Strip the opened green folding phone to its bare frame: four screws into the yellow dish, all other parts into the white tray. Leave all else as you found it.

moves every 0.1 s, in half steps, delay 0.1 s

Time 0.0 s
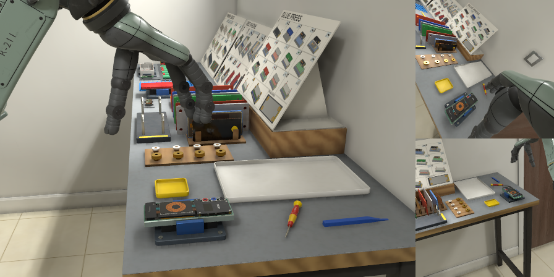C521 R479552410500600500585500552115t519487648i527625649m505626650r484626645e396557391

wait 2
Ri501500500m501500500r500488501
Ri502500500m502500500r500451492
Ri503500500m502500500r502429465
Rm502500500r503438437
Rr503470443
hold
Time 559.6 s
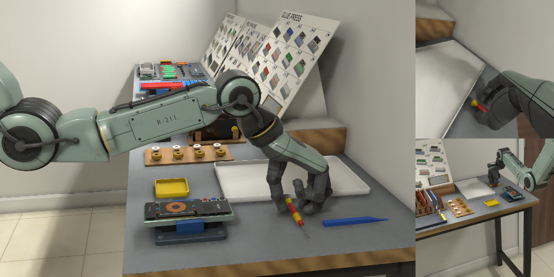C521 R541604434500600500599500511025t520534648i530578650m508579650r486548580e427561414

hold
Rt500501500i500498500m500498500
Rt500504500i500495500m500495500
hold
Rt500505500i500494500m500495500
Rt500504500i500494500m500495500
Rt500505500i500494500m500495500
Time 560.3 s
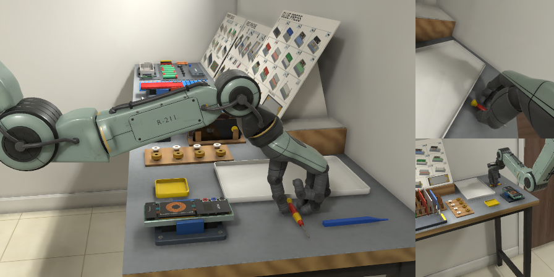C521 R541604434500600500599500511017t519537649i530573650m508573650r486548580e427561414

Rt500505500i500493500m500495500
Rt500505500i500492499m500495500
Rt499500500i500492499m500498500
Rt500504498i499497498m500499498
Rt501509497i499497498m500497498r500501497
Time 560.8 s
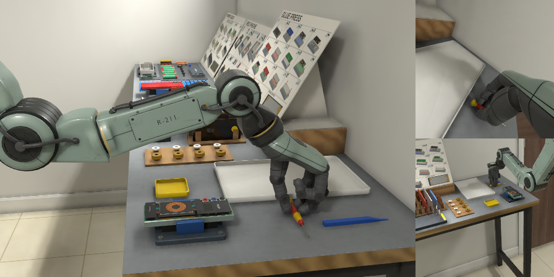C521 R541604434501600500599499511009t519539649i531566651m508568651r486548580e427561414

Rt502513496i499497497m500495497r500500496
Rt502512497i499496498
R498504500t502510497i499495498r500500497
Rr500500497
R500502500
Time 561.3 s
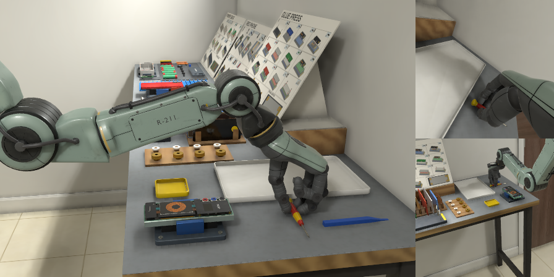C521 R541604434500600500599500511007t519541648i531567650m508568650r486549575e427561414

Rr500501497
R498500500r500501497
R498498500
R500498500r500501497
R500494500
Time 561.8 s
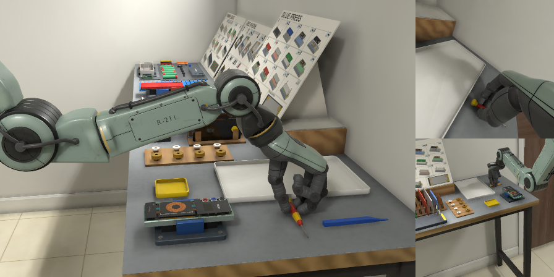C521 R541604434500600500599500511007t520541648i531567650m508568649r486550571e427561414

R500484500
R500474500r500501498
R500464500
R500462500
R500476500
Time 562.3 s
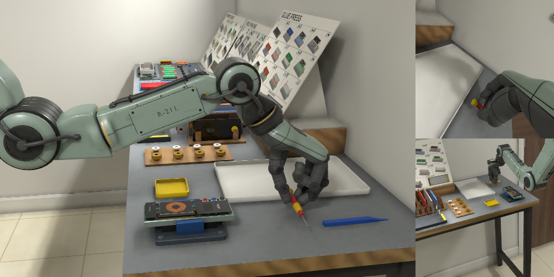C521 R541598434500600500599500511007t520541648i531567650m508568649r486551567e428560414

R500492500
hold
hold
hold
R500488500e502490500
R500472500e502474500
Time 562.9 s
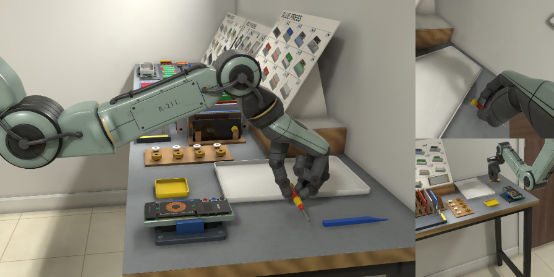C521 R541596434500600500599500511007t520541648i531567650m508568649r486551567e429560414

R500460500e502462500
R500460500e500458500
R500468500e500462500
R500482500t503510498r500501500e500478500
hold
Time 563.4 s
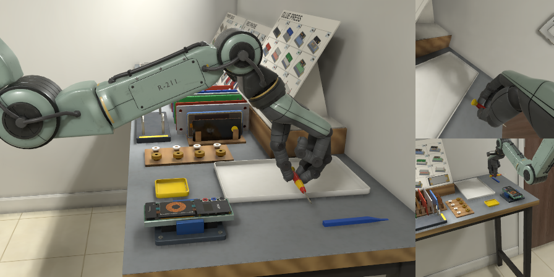C521 R541586434500600500599500511007t520541648i531567650m508568649r486551567e429550414

hold
hold
hold
B498500500
B489500500
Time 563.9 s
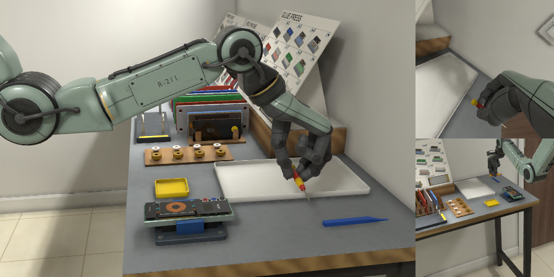C521 R541586434500600500599500511007t520541649i531567650m508568649r486552567e429550414

B478500500
B472500500
B476500500
B488500500
hold
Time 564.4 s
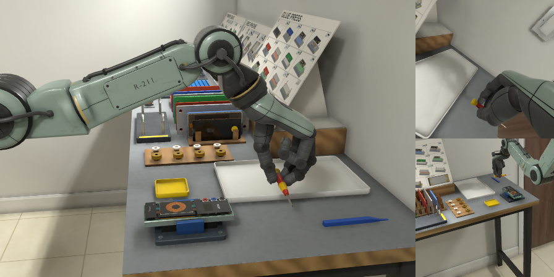C521 R531585428500600500599500511007t520541649i531567650m508568649r486552567e420550409

hold
hold
hold
hold
hold
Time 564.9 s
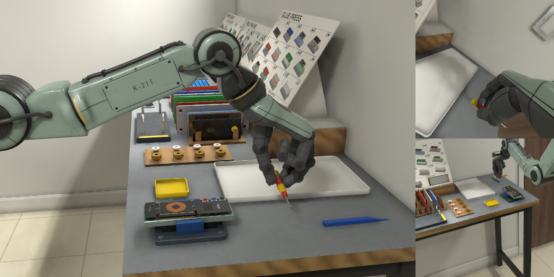C521 R532586428500600500599500511007t520541649i531567650m508568649r486552567e420550408

hold
R514516506500514500500
R522528509500530500500
R526538511500540500500t501511497i499495499
R532546513500544500500
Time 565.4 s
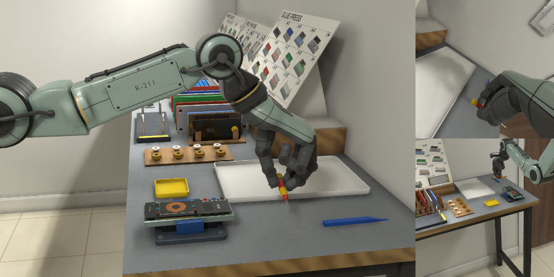C521 R534589429500600500600500500007t520541649i531567650m508568649r486552567e421549410

R534548513498544500500
R530544513498542498500
R520534509498530498500
R508524504500514498500
R502520502
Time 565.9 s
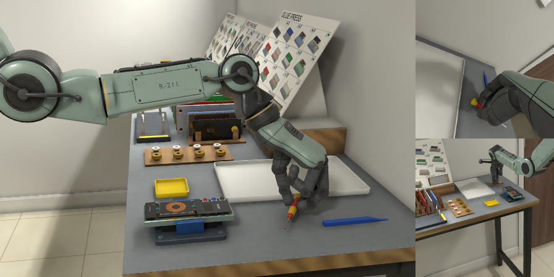C521 R542601432499600500593501464007t520542649i531568651m508568649r486552567e429541417

R500520502t501507498i499495499m499496499
R500512500t500502500i500498500m500499500
R500504500t500499500i500501500m500501500
Rt500499500
Rt500499500i500502500m500502500
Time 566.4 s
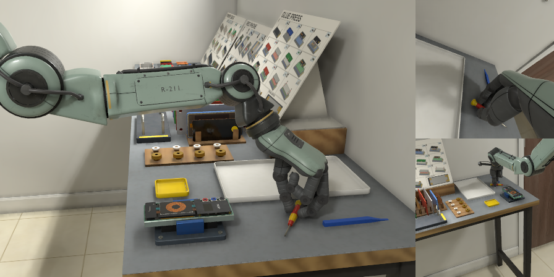C521 R542604432500600500592500462008t520541649i532568651m508568649r486552567e429540418

Rt500499500i500502500
Rt501497500i500504500m500504501
Rt500493499i500511499m500507500r500498503
Rt500491499i500514499m500508500r500497507
Rt499491500i499513499r500497508
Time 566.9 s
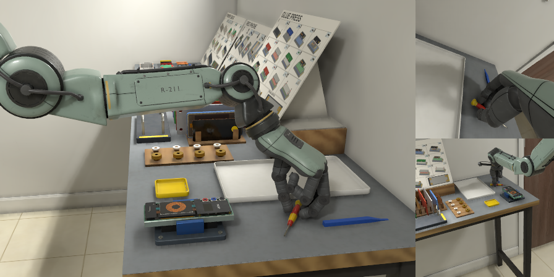C521 R542604432500600500592500462015t520538649i531571650m508572650r486552568e429540418

Rt499493500r500498508
Ri499503500r500499506
Rt500501500i500499500r500500504
Rt500503501i500498501
Ri501497501
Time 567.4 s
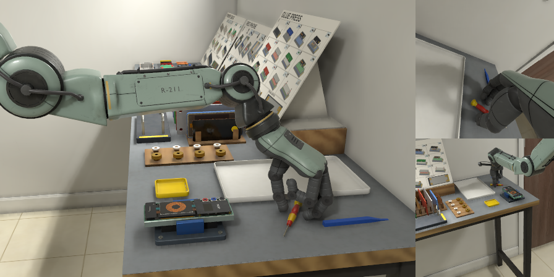C521 R542604432500600500592500462032t519530648i530584649m508578650r486548579e429540418

Rt500504500i500497500
Rt500502500i500499500
Rt500507498i500498499m500498499r500500499
Rt501510498i500496499m500496499r500500496
Rt501511498m500496499
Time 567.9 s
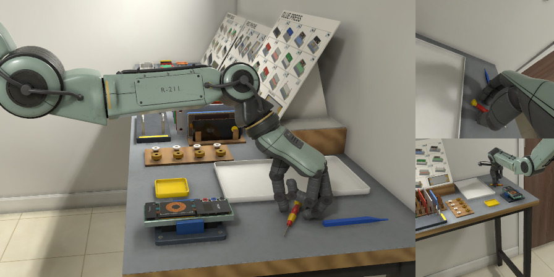C521 R542604432500600501592500462026t519534648i531580650m508577649r486549579e429540418

R500498500r500500496
R500480500i500498500r500500497
R500458500t499492502i500501501m500504502r500500504
R500448500
R500452500m500504501
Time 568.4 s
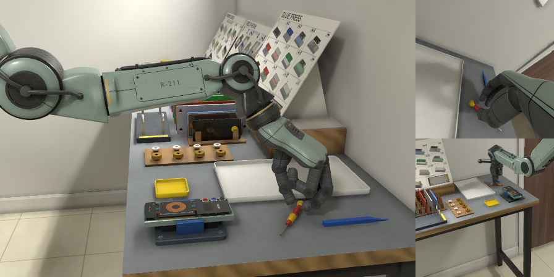C521 R542598432500600500592500462019t520539648i531577650m508576649r486548576e429541418

R500472500
R500492500t500499500
hold
hold
R500494500
R500480500e502480502
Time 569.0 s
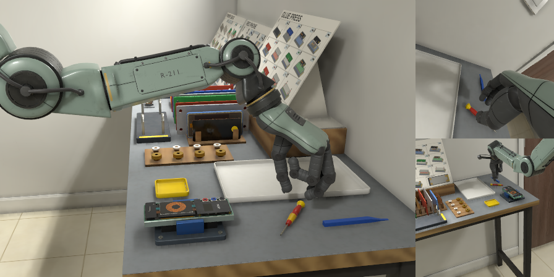C521 R542594432500600500592500462025t519534649i531578650m508578650r486549579e429541418

R500466500e502462502
R500458500e502454502
R498462500e502458502
R500472500e502470502
hold
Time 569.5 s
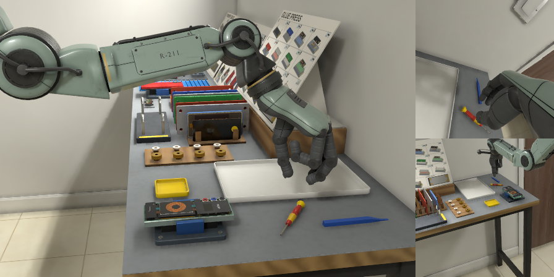C521 R542585432500600500592500462025t519534649i531578650m508578650r486549579e429532418

hold
hold
hold
hold
B505500500
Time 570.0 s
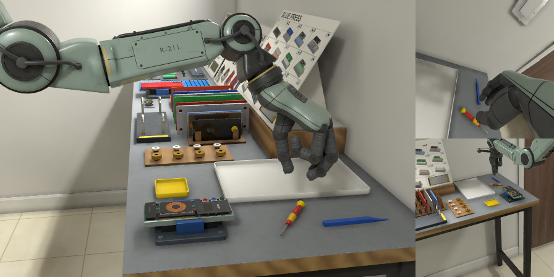C521 R542583432500600500592500462025t519534649i531578650m508578650r486549579e429530418

B516500500
B526500500
B528500500
B520500500
hold
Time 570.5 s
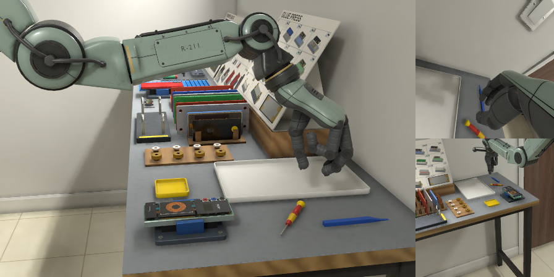C521 R552584438500600500592500462025t519534649i531578650m508578650r486549579e437530423

hold
hold
R498498500500500500500
hold
hold
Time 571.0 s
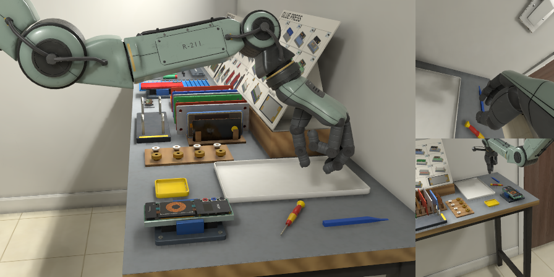C521 R551583438500600500592500462025t519534649i531578650m508578650r486549579e439530424

hold
hold
hold
hold
Rt500499500i500502500
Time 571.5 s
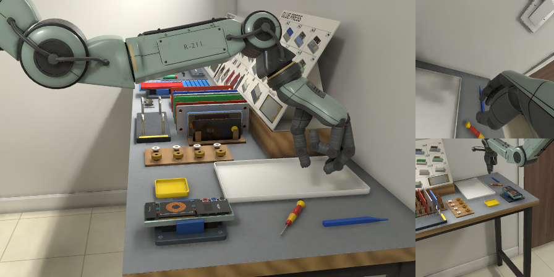C521 R551583438500600500592500462025t519534649i531578650m508578650r486549579e439530424

Rt500490502i499512503m499493496
Rt500475503i497524503m498478475
Rt500466501i494538500m499475455
Rt501466498i492531497m501484449
Rm501498468
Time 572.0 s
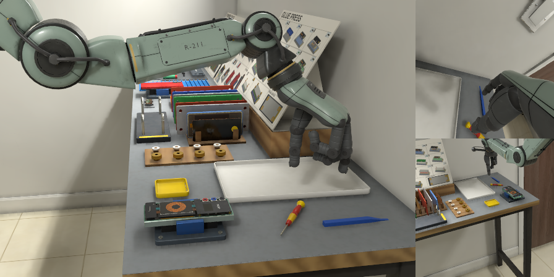C521 R552583438500600500592500462056t519507651i527610653m507554615r486549579e439530424

Rt500486497i494510497m500500485
Rm501499494
Ri498503499
hold
R490502498500506500500t500504501i500497501
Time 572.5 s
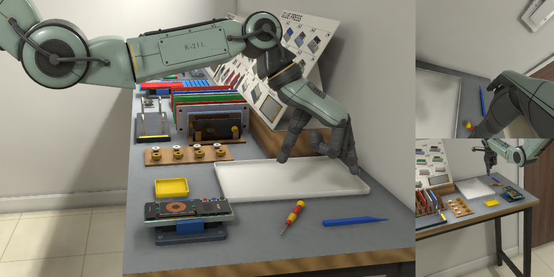C521 R552583438500600500592500462081t519488648i519624649m508552590r486549579e439530424

R468506491500516500500t500508501i500493501
R438510484500530500500t500510501i500489501
R411512477498544500500t500511500i500489500
R393516470498552500500t500510500i500490500
R389520470498556500500t500511500i500490500
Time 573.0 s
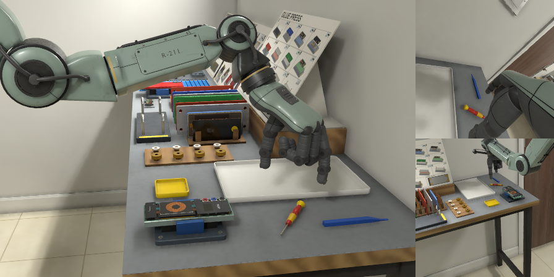C521 R536586434501600500579500439063t520500649i519611650m508552589r486549579e430538424

R389520468498558502500t500509499i500490497
R389520470498558502500t500510494i500489491
R393520470498556502500t501511486i501490485
R405516475498550504500t502510484i501496492
R423514479498542504500t501505490i501497492
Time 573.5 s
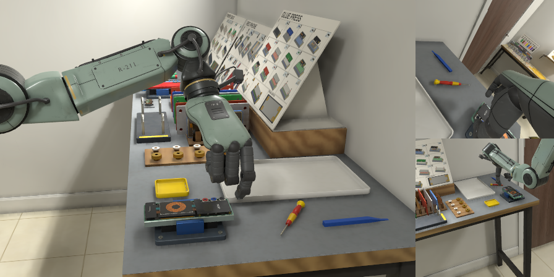C521 R506591426502600499537499407036t520518640i520593638m508552589r486549579e412548422

R438516484498536504500t500504493i501496493
R458512489498526502500t500501498i501498496
R482506495500512502500i500500499
R496502500t500499500
hold
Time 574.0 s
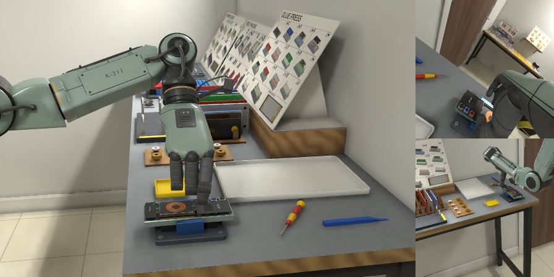C521 R495593423501600499514499401031t521522631i521591633m508552589r486549579e407551421

hold
R500510498
R500520498
R498524500
R500524500
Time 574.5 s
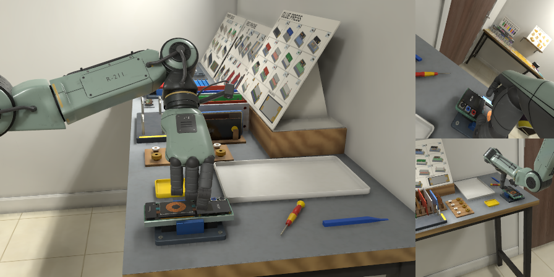C521 R495596422500600499514499401031t521521631i521591633m508552589r486549579e407551421

R500518500
R500512500
hold
hold
hold
R500502500
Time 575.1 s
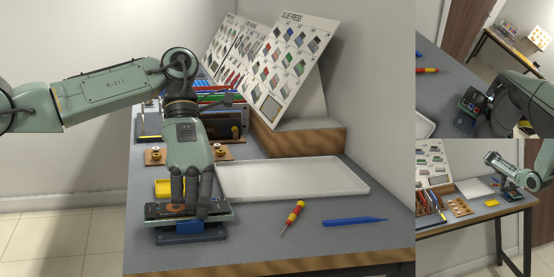C521 R494600422500600499514499401031t521521631i521591632m508552589r486549579e406551421

Rt501502498i501498498
Rt501505498i501495498
R500502500t500500499
Rt500501500i500499500
Rt500503500i500498500m500500497r500500497
Rm500499496
Rt500505498i500497498r500500496
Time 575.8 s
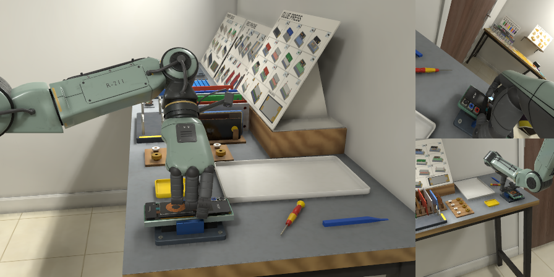C521 R494600422500600499514499401029t522523630i522589631m508552589r486549579e406551421

Rm500500496r500500497
Rm500500496r500500497
R500498498m500500496r500500497
R500496498m500500497r500501497
R500492498
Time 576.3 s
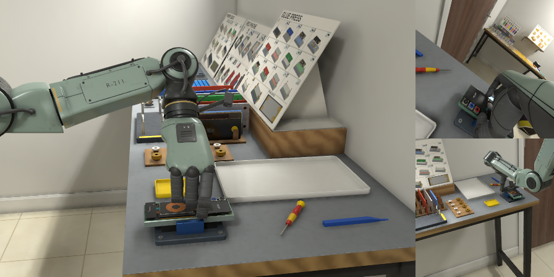C521 R494600423500600499514499401027t522524629i522589630m508552582r486549574e406551421

R502488500m500501498r500501498
R500482500
R500480500
R500486500
hold
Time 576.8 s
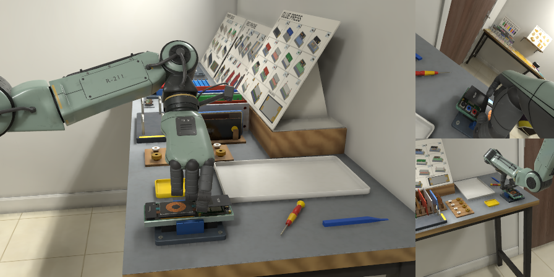C521 R495596422501600499514499401028t522524629i522589630m508553579r486550571e407551421

R500500500498500502500
hold
R500500502500500500500
R502498502500496500500
R522494511500478500500
